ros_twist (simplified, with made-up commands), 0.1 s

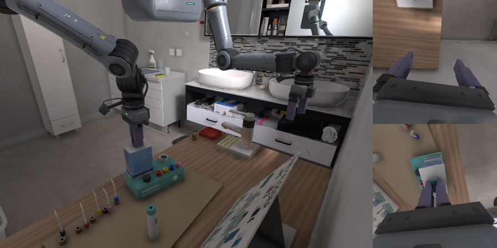R 257 -321 981, 0 0 -100, -100 4 0, 12. L 518 265 1013, 0 0 -100, 0 100 0, 94. Base. Camera 824 -595 1320, -69 60 -41, 65 76 0

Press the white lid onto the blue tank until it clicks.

right_twist: {linear: {x: 0.001, y: 0.000, z: -0.042}, angular: {x: 0.00, y: 0.00, z: 0.00}}
right_gripper: {position: 0.023}
left_twist: {linear: {x: 0.000, y: 0.000, z: 0.000}, angular: {x: 0.00, y: 0.00, z: 0.00}}
left_gripper: {position: 0.094}
cmd_vel: {linear: {x: 0.000, y: 0.000}, angular: {z: 0.00}}
